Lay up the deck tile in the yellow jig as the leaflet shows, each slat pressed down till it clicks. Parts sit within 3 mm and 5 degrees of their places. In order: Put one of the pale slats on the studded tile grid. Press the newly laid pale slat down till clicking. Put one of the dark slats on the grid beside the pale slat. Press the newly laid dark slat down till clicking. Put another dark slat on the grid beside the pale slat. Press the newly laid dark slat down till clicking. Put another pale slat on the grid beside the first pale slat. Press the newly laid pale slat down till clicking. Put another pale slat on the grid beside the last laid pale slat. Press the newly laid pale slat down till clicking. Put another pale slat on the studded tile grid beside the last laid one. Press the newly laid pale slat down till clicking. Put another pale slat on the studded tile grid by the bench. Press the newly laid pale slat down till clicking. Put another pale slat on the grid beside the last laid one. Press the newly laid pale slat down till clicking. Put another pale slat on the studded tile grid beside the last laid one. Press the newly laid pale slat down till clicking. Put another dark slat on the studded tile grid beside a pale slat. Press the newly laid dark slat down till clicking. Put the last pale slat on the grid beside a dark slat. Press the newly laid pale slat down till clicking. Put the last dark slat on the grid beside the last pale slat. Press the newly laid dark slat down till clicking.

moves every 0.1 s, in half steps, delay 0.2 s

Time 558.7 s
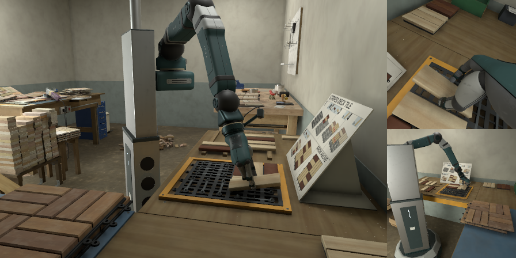C512 R539575437541590512477523405025t514519624i515575625m506544563e502450505

R502504501
hold
hold
R501500503499502497500
R502500504498504496500
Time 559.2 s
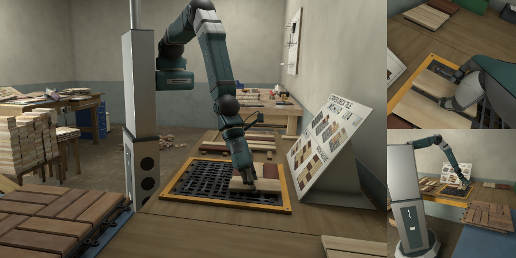C512 R540577437542590512478523405025t514519624i515575625m506544563e502451504

R502502504498502496500
R503506502
hold
hold
hold
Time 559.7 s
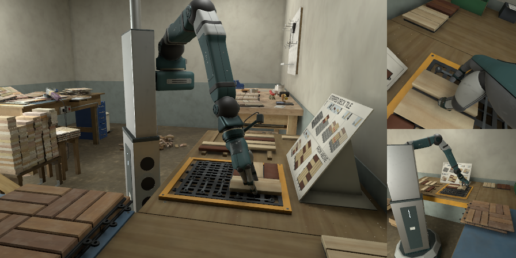C512 R540578438544589510476522405025t514519624i515575625m506544563e503452504

Rt500507499i501493499
Rt499500500i500499500
R501500503t500498500i500502500
Rt500496500i500504500
hold
R500500500i500502500m500500502
Rt501499500m500499506
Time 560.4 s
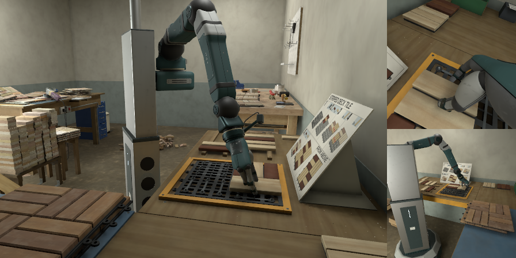C512 R540578438544589510476522405030t514516625i515578625m506544563e503451504

Rm500498507
Rt501498500i500502500m500499507
Rm500500505
Rm500501504
hold
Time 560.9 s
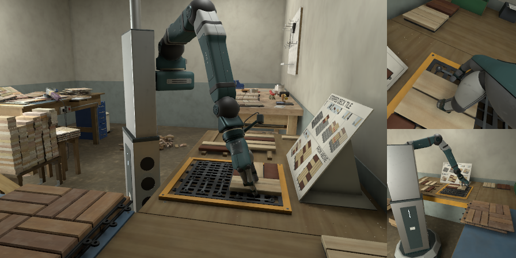C512 R540578438544589510476522405032t515514625i515580625m506543571e503451504

R500492500
R498476499498500499500
R498474499493500496500
R499486502484502492500
R497500505479502489500t500513500i500488500
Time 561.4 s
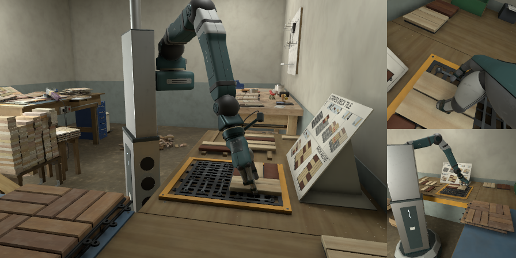C512 R540575438544589509476521405034t515513625i515581625m506544574e502448505

R497504505475502487500
R499504506475502487500t500512500i500488500
R499502506480502490500t500501500i500498500
R500500504488502493500t501504499i501494499m500500499
Rt500504500i500496500m499500500
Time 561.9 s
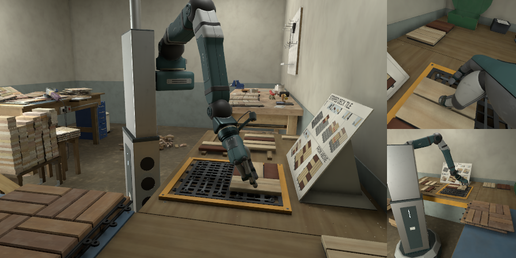C512 R540574438553584490476503403016t515525625i515569625m506544574e502450505

R500500500498500499500
Rt500501500i500499500m500500501
Rt500506498i501493498m500500499
R500502500t500503499i500496499m501500500
R500504500t500507498i500493498m500500498
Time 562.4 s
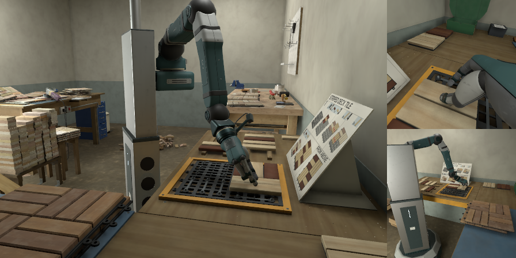C512 R540574438555583486476500403011t515528624i515565625m506543574e503451504

R500506500t501510498i501491498m500500497
R500506500
R500506500t499494502i499507502m500500502
R500506500m500500502
R500506500m500500502
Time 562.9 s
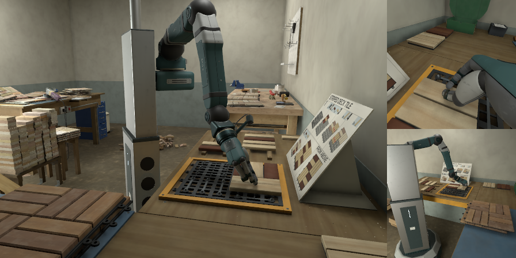C512 R540576438555583486476500403000t516539622i517553623m506543571e503452504

R499504502m500500501
R499508502m500500501
R502514501
R502520501t499497500
R500524500
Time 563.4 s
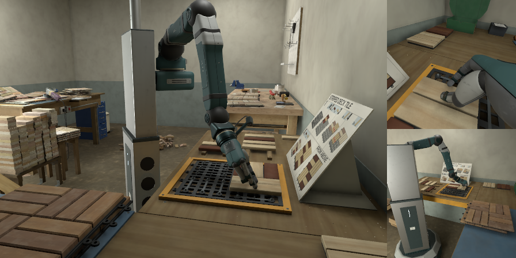C512 R540576438555582486476500403007t516531624i515564625m506543574e503453504

R500526500t498496501
R502526501
R502518501t498492501i499506500
R502508501t497490501i498507500
R502498501t497489501
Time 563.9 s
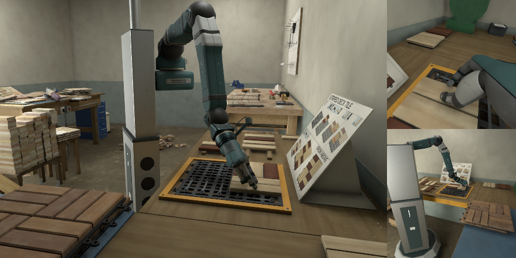C512 R539577438555582485475499403007t517531624i516564625m506544574e503454504

R500486500t497489501i499507501
R499482502t497492501i499503501
Rt500501500i500499500
R500498500t501505500
Ri501497500
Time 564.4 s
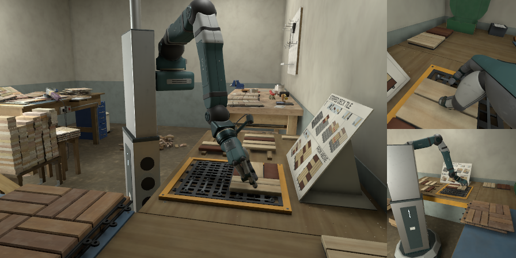C512 R540574439555583486476500403023t513519625i514571626m506544574e503451504

hold
R502496513498496503500t501488500i501512500
R507492537496488507500
R513488567491480511500i500511500
R519486591488472516500
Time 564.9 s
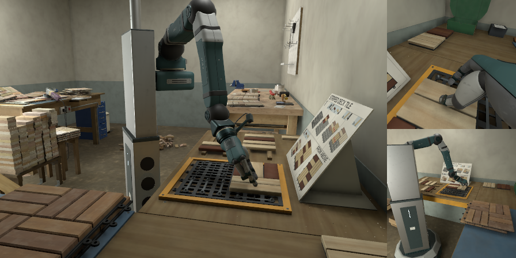C512 R540574441554583487478499402024t515520625i515574626m506544574e503449505

R525484612486464519500
R528486626482460522500
R530486634480456521500
R531488637480454521500
R531492637478452520500
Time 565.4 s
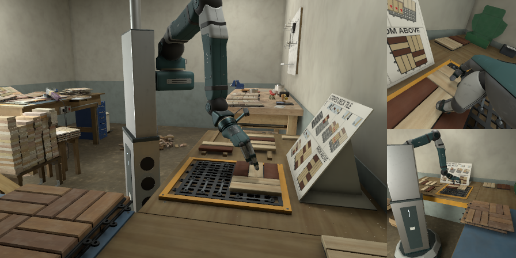C512 R545570469542590489510484402036t515512625i515582626m506544574e512441513

R531494639477450519500
R531496639477448519500
R531496639475446517500
R531498639474444515500
R530500638474444515500
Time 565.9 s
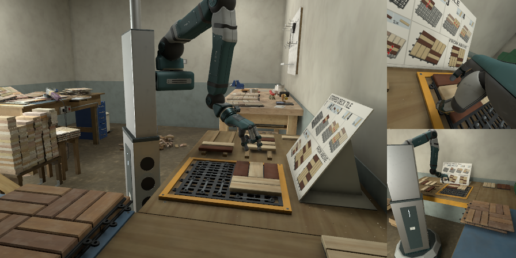C512 R552568505529594485556470423036t515512625i515582626m506543574e527440526

R527502634474444512500
R525502631473444509500
R525504631472442506500
R523506630474442505500
R523506627472442504500
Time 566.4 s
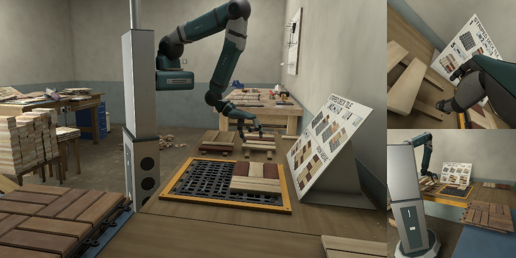C512 R559567539528593475589465471036t515512625i515582626m506543574e544445547

R521508626473442502500
R519510625472442499500
R518512626472442497500
R517516621474446496500
R516518611477452495500
